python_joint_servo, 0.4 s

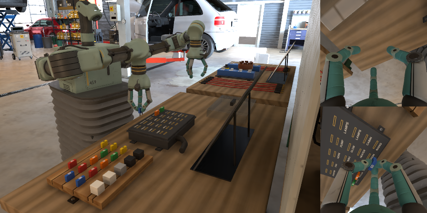R joints 101 17 -87 108 -115 113 40, 420 -19 980, 0 0 -100, -97 -24 0, 2, tips 0 -12 145, 5 6 144, -5 6 144. L joints 131 78 -109 112 -125 136 -92, 360 441 1041, 0 0 -100, 24 -97 0, 71, tips 0 43 146, 37 -22 146, -37 -22 146. Torso joints 304. Base. Camera 1135 -645 1334, -65 68 -34, 72 69 -1
right.servo_j([1.767, 0.305, -1.522, 1.880, -2.013, 1.978, 0.691])
right.gripper.move(0.002)
right.move_thumb(0.000, -0.012, 0.145)
right.move_index(0.005, 0.006, 0.144)
right.move_middle(-0.005, 0.006, 0.144)
left.servo_j([2.292, 1.363, -1.895, 1.962, -2.184, 2.379, -1.603])
left.gripper.move(0.071)
left.move_thumb(0.000, 0.043, 0.146)
left.move_index(0.037, -0.022, 0.146)
left.move_middle(-0.037, -0.022, 0.146)
torso.move(0.304)
base.move(0.000, 0.000, 0.000)

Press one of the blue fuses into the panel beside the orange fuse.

right.servo_j([1.716, 0.125, -1.531, 1.789, -2.052, 1.941, 0.794])
right.gripper.move(0.049)
right.move_thumb(0.000, 0.024, 0.117)
right.move_index(-0.032, -0.018, 0.099)
right.move_middle(0.032, -0.018, 0.098)
left.servo_j([2.292, 1.361, -1.893, 1.963, -2.182, 2.378, -1.599])
left.move_index(0.038, -0.022, 0.146)
left.move_middle(-0.038, -0.022, 0.146)
